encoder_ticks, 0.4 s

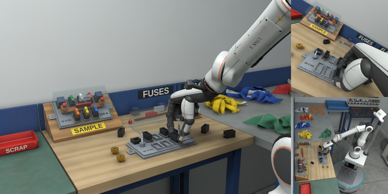R joints 66 -15 142 52 20 -63, 326 -367 49, 20 0 -98, 57 -82 12, 18, tips 21 40 177, 22 94 178, 10 64 89, -14 61 79, -31 59 72. Torso joints 402. Base. Camera 310 536 415, 12 -96 -26, -99 -12 -2
2795,1880,3667,2639,2280,1331,18,21,40,177,22,94,178,10,64,89,-14,61,79,-31,59,72,402,0,0,2048

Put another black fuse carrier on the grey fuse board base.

2796,1888,3671,2672,2273,1299,3,22,52,174,23,82,175,10,63,90,-14,61,79,-30,59,73,402,0,0,2048
